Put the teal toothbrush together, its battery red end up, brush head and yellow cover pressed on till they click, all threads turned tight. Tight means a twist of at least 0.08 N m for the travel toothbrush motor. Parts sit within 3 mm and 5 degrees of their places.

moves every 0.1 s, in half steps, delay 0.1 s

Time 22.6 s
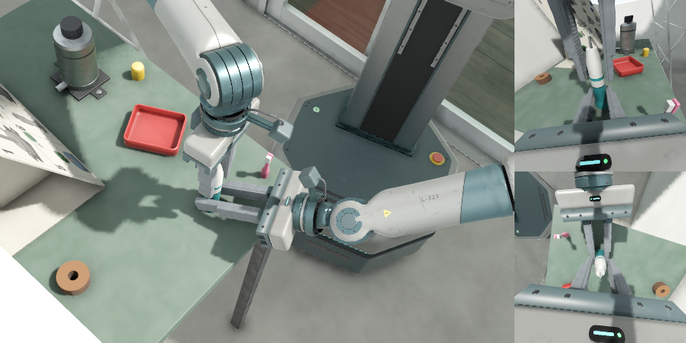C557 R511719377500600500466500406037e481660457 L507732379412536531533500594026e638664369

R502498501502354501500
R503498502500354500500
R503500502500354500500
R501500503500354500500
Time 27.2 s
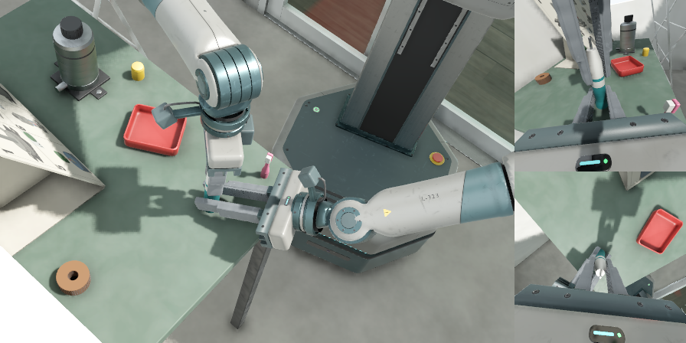C557 R511719378500600500507500600026e482667456 L507732379412536531533500594026e638664369

R502500501500616500500
R502500501500578500500
R502500501500544500500
hold
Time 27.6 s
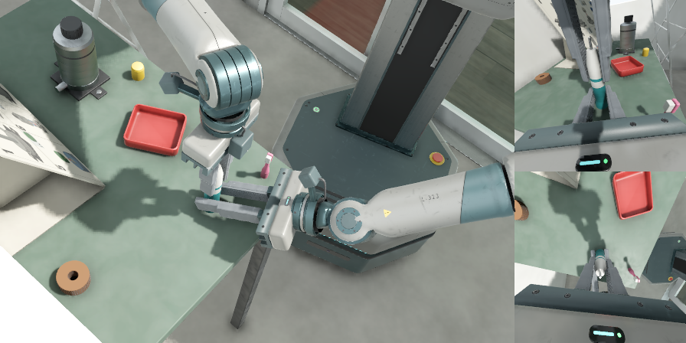C557 R511719378500600501561500579026e483668456 L507732379412536531533500594026e638664369

hold
hold
hold
R502498501497500501511
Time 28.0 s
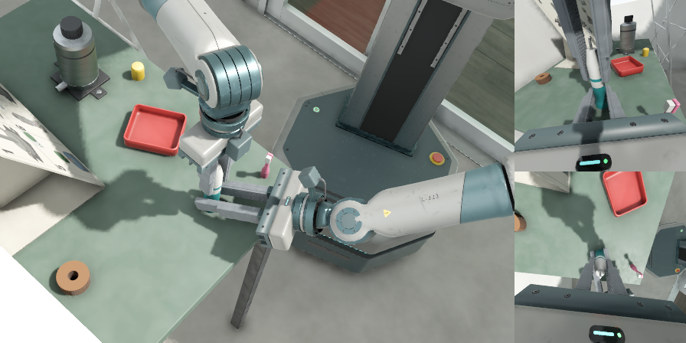C557 R511719378500600501565499576026e483668456 L507732379412536531533500594026e638664369

hold
hold
R503500502500500500500
R503502502500494500500
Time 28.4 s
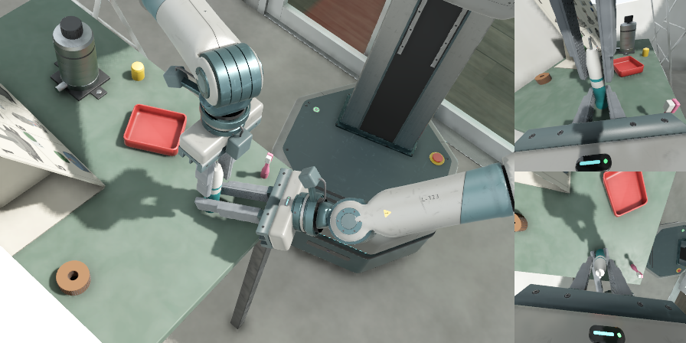C557 R511719378500600499565500576037e482668456 L507732379412536531533500594026e638664369

R502502501502468501500
R502502501502436501500
R502500501500404500500
R502500501500380500500
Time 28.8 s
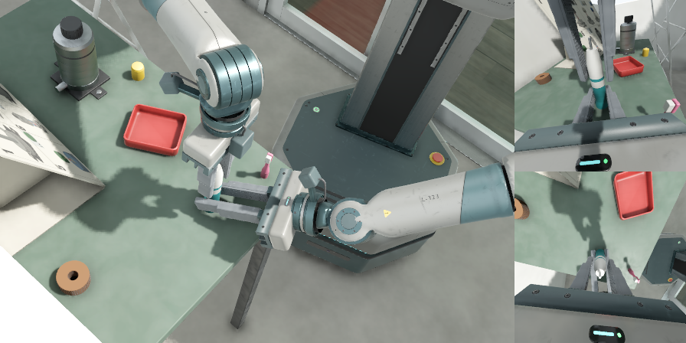C557 R511719378500600500542500591037e482668456 L507732379412536531533500594026e638664369

R502498501500366500500
R502498501500360500500
R503500499500358500500
R502500501500356500500
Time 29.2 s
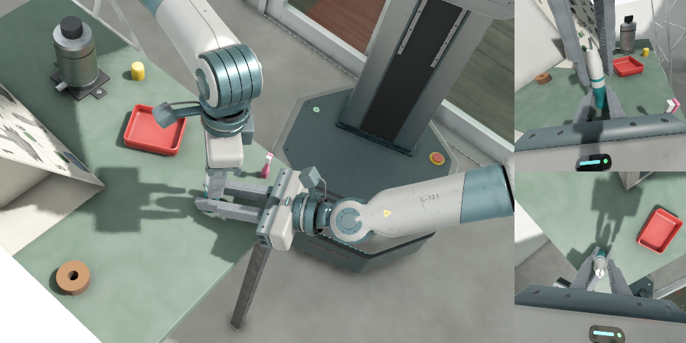C557 R511719377500600500459500591037e482666456 L507732379412536531533500594026e638664369

R502500501500356500500
R502500501500356500500
R502500501500356500500
R502500501500356500500
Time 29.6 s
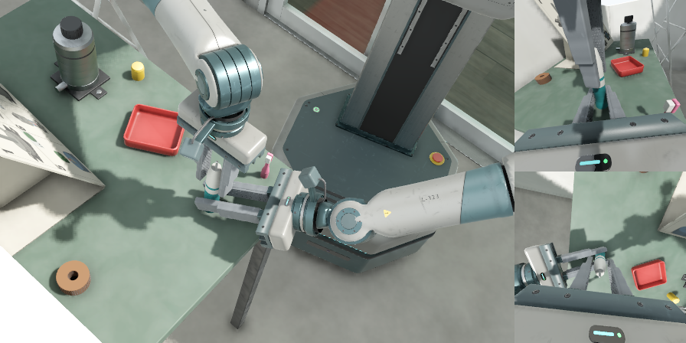C557 R511719378500600500410500544037e481664456 L507732379412536531533500594026e638664369

R503500502500356500500
R503500502500356500500
R503500502500356500500e497484501
R502500501500356500500
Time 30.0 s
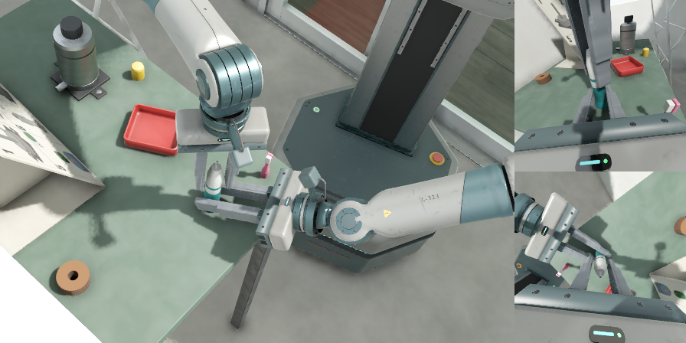C557 R511719378500600500406500466037e481662456 L507732379412536531533500594026e638664369

R502500501500356500500
R502500501500358500500
R502500501500358500500
R502500501500360500500
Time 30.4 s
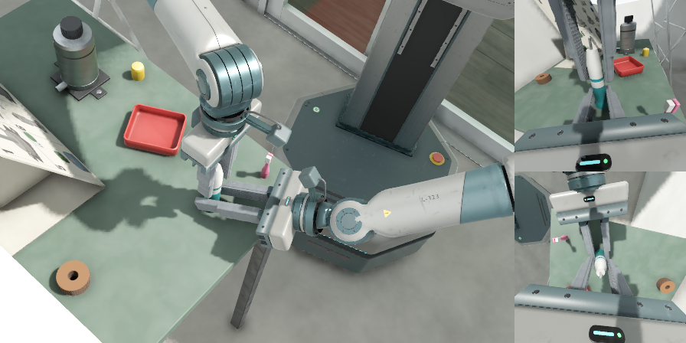C557 R511719378500600500458500409037e481660456 L507732379412536531533500594026e638664369

R502500501500370500500
R502500501500386500500
R502500501500422500500
hold
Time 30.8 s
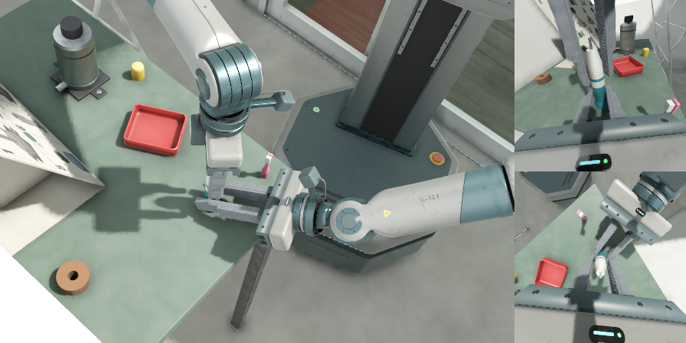C557 R511719378500600500521500402037e481659457 L507732379412536531533500594026e638664369

hold
hold
hold
hold
R502500501500500500484
